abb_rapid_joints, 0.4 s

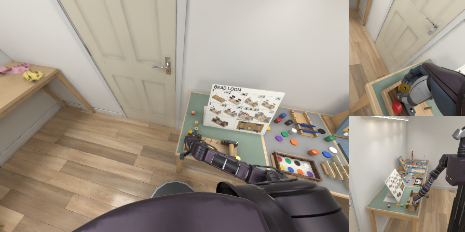R joints 3 41 -49 119 -4 -66 59, 358 -122 89, 1 0 -100, 100 6 1, 20, tips 14 23 105, 21 56 106, 5 56 106, -9 36 47, -18 35 43. Torso joints 836. Base. Head -8 55. Camera 121 -12 747, 57 -8 -82, -14 -99 0
MoveAbsJ [3.1,40.7,-49.5,119.2,-3.5,-66.2,58.9], vmax, fine, tool0;
g_MoveTo 20.2;
Set_thumb [13.6,22.9,104.8];
Set_index [20.5,55.8,105.7];
Set_middle [4.6,55.5,105.8];
Set_ring [-8.6,35.8,47.1];
Set_little [-18.2,34.6,43.1];
Set_torso [836.5];
Set_base [0.0,0.0,0.0];
Set_head [-8.1,55.0];

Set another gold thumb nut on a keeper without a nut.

MoveAbsJ [27.4,55.2,-73.2,111.4,35.8,-33.5,13.0], vmax, fine, tool0;
g_MoveTo 32.0;
Set_thumb [12.9,17.1,104.0];
Set_index [20.6,61.4,104.8];
Set_middle [4.6,62.0,104.7];
Set_ring [-8.6,33.8,50.1];
Set_little [-18.2,33.6,46.1];
Set_base [0.0,-0.1,0.0];
Set_head [-8.2,54.9];
